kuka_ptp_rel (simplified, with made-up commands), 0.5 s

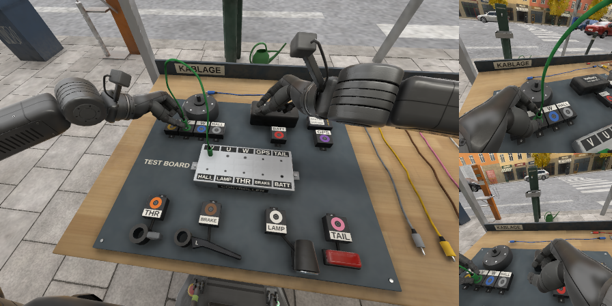R joints 107 44 -90 126 52 -60 119, 491 -15 130, 11 66 -74, 99 -17 0, 3, tips 15 34 124, 15 61 126, 6 43 74, -10 40 66, -21 39 60. L joints 84 74 -77 120 80 -39 62, 490 196 61, 0 -64 -77, -100 0 0, 0, tips 13 -36 125, 16 -59 127, 7 -44 66, -10 -42 58, -22 -41 53. Torso joints 189. Base. Camera 147 11 420, 57 9 -82, 12 -99 -2

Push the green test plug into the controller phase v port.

R: PTP_REL {A1 0.00, A2 -0.03, A3 0.00, A4 -0.06, A5 0.03, A6 0.01, A7 -0.03}
L: PTP_REL {A1 -0.23, A2 -0.25, A3 -0.18, A4 -0.82, A5 1.60, A6 -0.43, A7 -2.10}
L: SET_thumb({thumb_x 2.3, thumb_y -11.2, thumb_z -5.1})
L: SET_index({index_x 2.3, index_y 11.3, index_z -5.1})
L: SET_middle({middle_x 0.1, middle_y -1.0, middle_z -1.2})
L: SET_ring({ring_x 0.1, ring_y -0.7, ring_z -1.7})
L: SET_little({little_x -0.5, little_y -1.0, little_z -0.4})
